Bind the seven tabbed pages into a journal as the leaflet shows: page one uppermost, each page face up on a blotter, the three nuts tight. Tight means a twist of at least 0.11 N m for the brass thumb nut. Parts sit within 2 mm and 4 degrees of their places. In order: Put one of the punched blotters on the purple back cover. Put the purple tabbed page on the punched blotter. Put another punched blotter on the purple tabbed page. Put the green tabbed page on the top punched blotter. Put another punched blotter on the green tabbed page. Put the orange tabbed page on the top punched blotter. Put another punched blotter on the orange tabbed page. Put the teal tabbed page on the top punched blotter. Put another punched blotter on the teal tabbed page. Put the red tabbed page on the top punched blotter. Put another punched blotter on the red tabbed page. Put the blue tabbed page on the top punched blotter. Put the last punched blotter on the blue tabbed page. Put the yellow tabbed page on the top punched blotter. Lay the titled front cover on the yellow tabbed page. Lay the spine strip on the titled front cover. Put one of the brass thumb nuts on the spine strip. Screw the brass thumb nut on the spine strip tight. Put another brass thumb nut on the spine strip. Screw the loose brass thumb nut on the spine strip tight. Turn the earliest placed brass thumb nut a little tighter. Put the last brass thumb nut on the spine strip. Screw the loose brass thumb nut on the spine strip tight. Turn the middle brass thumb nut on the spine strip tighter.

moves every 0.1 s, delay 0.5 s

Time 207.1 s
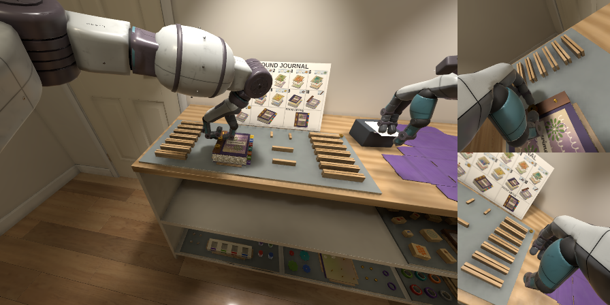C537 R611561350500600501518499598040t522528653i530588654m506588654e664523224 L492591383504600500599496490005t524461632i527426634m509446590e419507330

L500500502500555499500e449511479
L500501502500551498500m500499497
L501500502500546498500e463514483
L500500502500541498500
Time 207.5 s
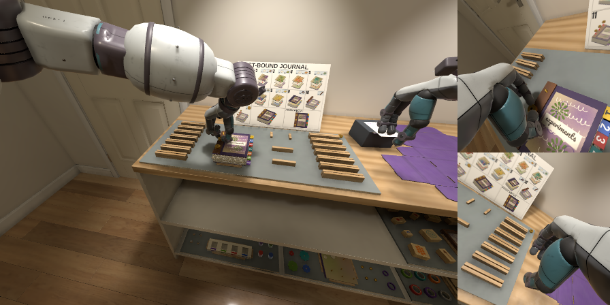C537 R611562350500600501518499598040t522528653i530588654m506588654e664523224 L492591384501600496565496424004t524460633i527427635m509445585e405504325

L500500502500537498500e480513491
L501501501500535498500
L501501501500534498500
L500501501499533499500
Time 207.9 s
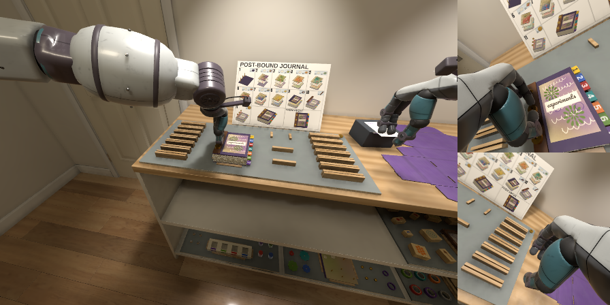C537 R611562350500600501518499598040t522528653i530588654m506588654e664523224 L492591385497600495491495401004t524460633i527427635m509445581e386507317

L501500501499533499500e496532505
L501500501499533499500e499544508
L500501500499535499500
L500501500499537500500
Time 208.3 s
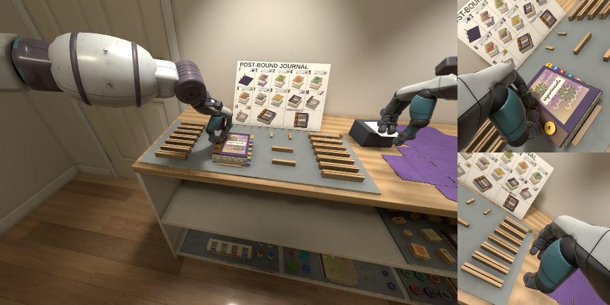C537 R611562350500600501518499598040t522528653i530588654m506588654e664523224 L492591385496600497439495421004t524461633i527427635m509444579e377513313

L501501500499537500500
L501501500498526500500
L500501500498511500500
hold
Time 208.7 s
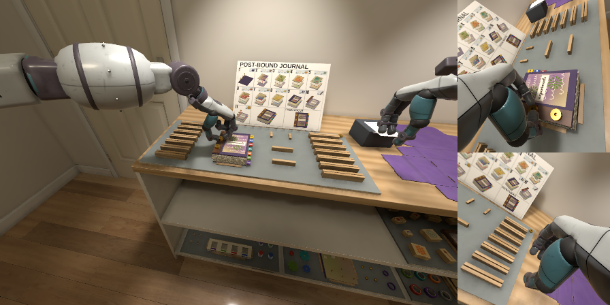C537 R611562350500600501518499598040t522528653i530588654m506588654e664523224 L492590385495600500409496459004t525461633i527427635m509444579e375524315

L500500500499500500500
hold
Lt500495498i501506498m500500499
Lt500498499i501502499
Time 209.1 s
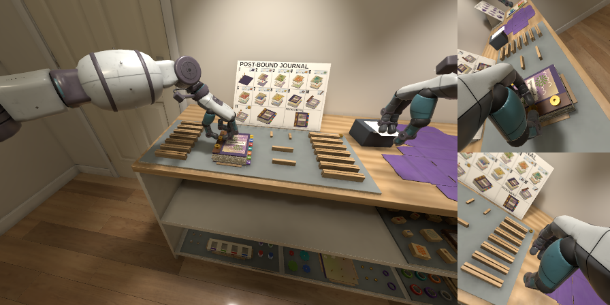C537 R611561350500600501518499598040t522528653i530588654m506588654e664523224 L493590385496600502400496506004t525460633i527427635m509444579e381533319

L499499500500499500500t500501500i500499500m500500501
L499498501500487500500m500500501e493491495
L499497501500472500500t500501500
L499497500500464500500t500501500i500499500e482480486
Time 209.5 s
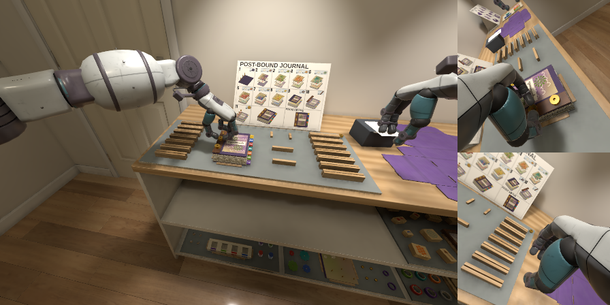C537 R611561350500600501518499598040t522528653i530588654m506588654e664523224 L493590385496600501400496508004t525460633i527427635m509444579e382534320

L499498499500463499500t500503500i500497500
L499498500501464499500t500503500i499496500
L500499499501464499500t500502500i499496500e494479492
L500499499501464500500i499497500m500501506
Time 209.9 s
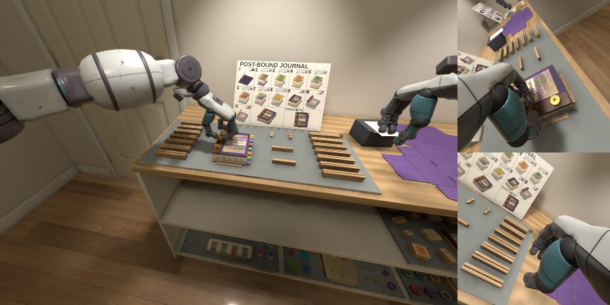C537 R611562350500600501518499598040t522528653i530588654m506588654e664523224 L493590385496600500400496501006t525461633i527426635m509444580e380533319

L500499499501463500500m500502509e503489500
L500500499501462500500m500502509
L500500500501461500500m500500507
L500499499501459500500e521488511
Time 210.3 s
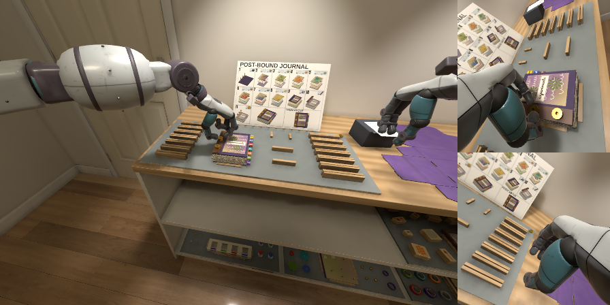C537 R611562350500600501518499598040t522528653i530588654m506588654e664523224 L492590385496600497413495451010t525463633i527423635m509444580e375525315

L500500498501455501500m500499503
L500499498500451501500e535487518
L501501498500447501500
L501501499500443502500e553491524
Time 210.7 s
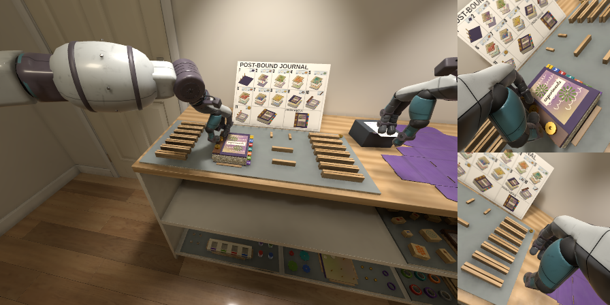C537 R611562350500600501518499598040t522528653i530588654m506588654e664523224 L492590385498600496450495414011t525464633i526420635m509447588e376520314

L501503499500440502500e558494524
L502502498500438502500e558491520
L502504497499438502500e561479514
L502501498499446502500e554474508
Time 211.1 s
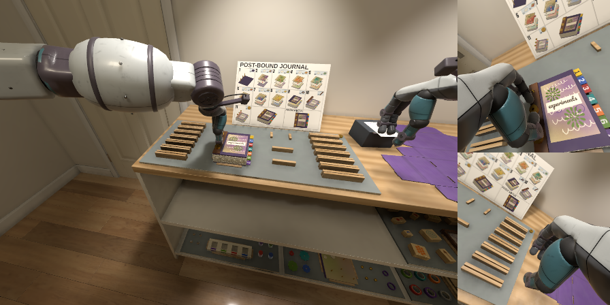C537 R611562350500600501518499598040t522528653i530588654m506588654e664523224 L491590384502600495511495401011t525464633i526420635m509446592e385516319

L502498500499468502500
L500498500499488502500
hold
hold
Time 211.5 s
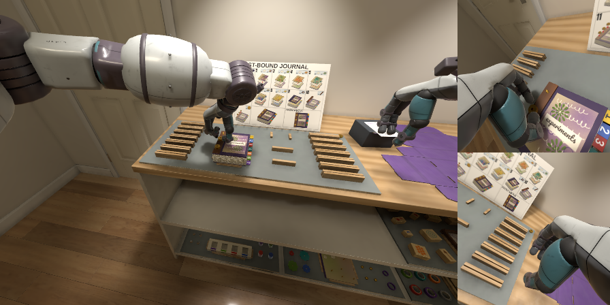C537 R611562350500600501518499598040t522528653i530588654m506588654e664523224 L492591384506600498582494443011t525464633i526420636m509446593e406514328

hold
Li500501500
Lt499496501i500504500
Li501505500
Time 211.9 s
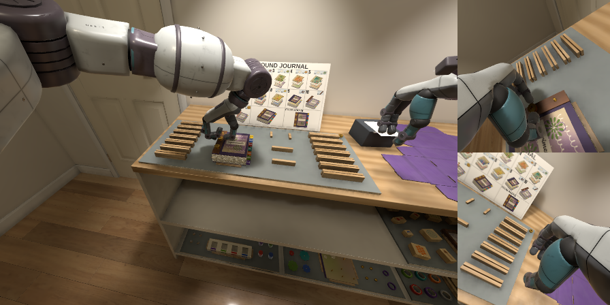C537 R611562350500600501518499598040t522528653i530588654m506588654e664523224 L492591383505600499599495491011t525464633i526420635m509446593e419507330

Lt500496500i501505500
Lt500502500i501505500
Li500502500
Lt500499499i500502499
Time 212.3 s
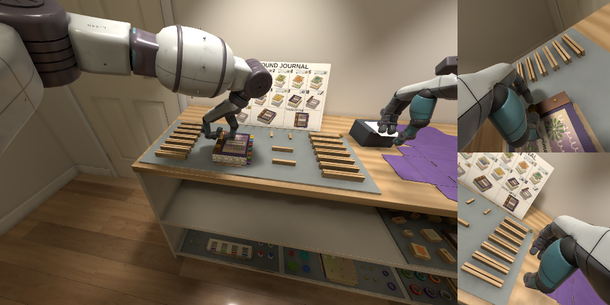C537 R611562350500600501518499598040t522528653i530588654m506588654e664523224 L492591383504600499600496491011t525464633i526420635m509446593e420507330

Lt501495498i501504497m500500496
L501501500500501500500t501493497i501506496
L500500501500518500500m500500496e490494496
L500500502500542500500t500494498i501507497m500500496e473489490
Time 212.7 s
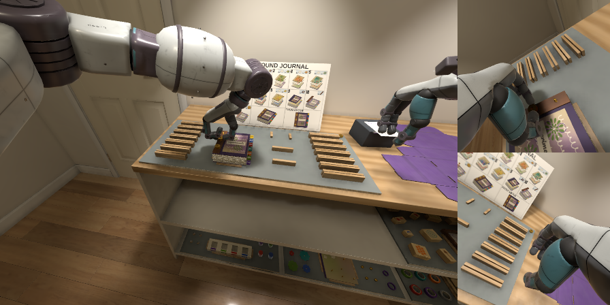C537 R611562350500600501518499598040t522528653i530588654m506588654e664523224 L492591383504600499600496491006t524461634i527425636m509446593e420507330

L499499502501557500500i501507498m500500496e460488485
L499500502501561500500m500500496
L500500502500561499500m500500496e446500480
L500500503500560499500m500500496
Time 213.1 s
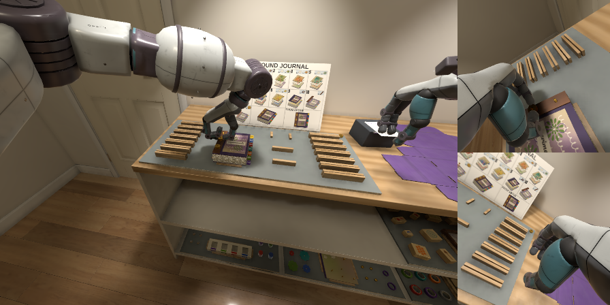C537 R611562350500600501518499598040t522528653i530588654m506588654e664523224 L492591383504600499599496491004t524461633i527426635m509446590e420507330

L501500502500556499500e449510479
L500500502500551499500m500499497
L501500502500547498500e463514483
L500500502500542498500
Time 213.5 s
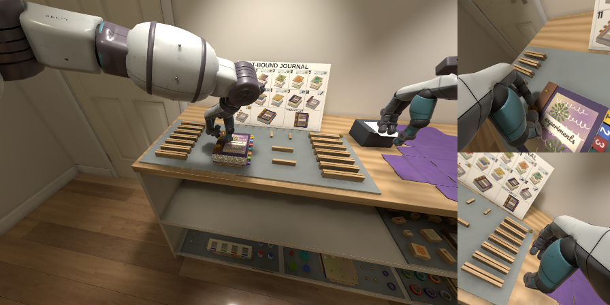C537 R611562350500600501518499598040t522528653i530588654m506588654e664523224 L492591384502600496569496427004t524460632i527427635m509445585e406504325

L500500502500538498500e479511490
L500501502500535498500
L500501501500534498500
L500501501499534499500
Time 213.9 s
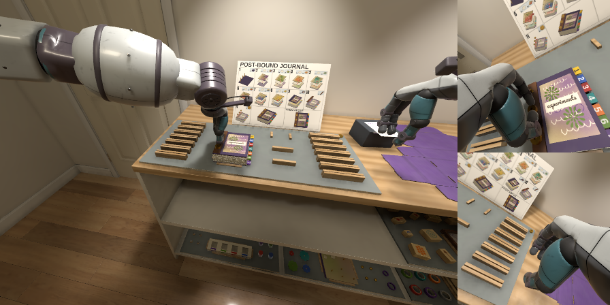C537 R611562350500600501518499598040t522528653i530588654m506588654e664523224 L492591385497600495494495400004t523460633i527427636m509445581e387507317

L501501501499533499500e495530504
L501501501499533499500e499543508
L500501501499534500500
L500501501498536500500
